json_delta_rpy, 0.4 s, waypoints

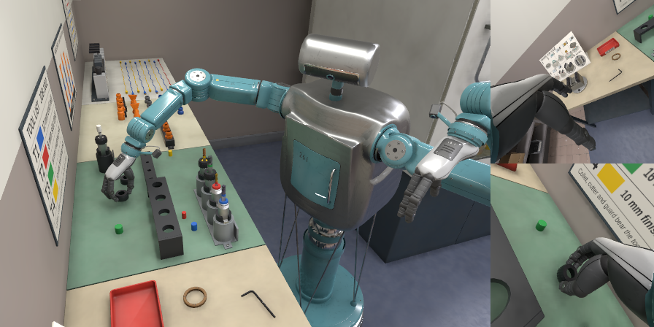R 672 -357 888, 0 0 -100, 100 8 0, 34, tips 15 22 124, 24 71 125, 7 71 125. L 339 411 1181, 0 0 -100, -100 0 0, 96, tips 15 12 123, 21 -106 124, 4 -106 125. Base. Camera 980 618 1604, -56 -65 -52, -77 63 4

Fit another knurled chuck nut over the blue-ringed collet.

{"right": {"position": {"x": -59.6, "y": 111.9, "z": 102.5}, "rotation": {"roll": -0.2, "pitch": 0.1, "yaw": 26.5}, "grip": 0.21, "thumb": {"thumb_x": 1.5, "thumb_y": 18.2, "thumb_z": -4.2}, "index": {"index_x": -1.4, "index_y": -10.2, "index_z": -2.1}, "middle": {"middle_x": -0.3, "middle_y": -8.3, "middle_z": -2.4}}, "left": {"position": {"x": -0.3, "y": 0.2, "z": 0.0}}}
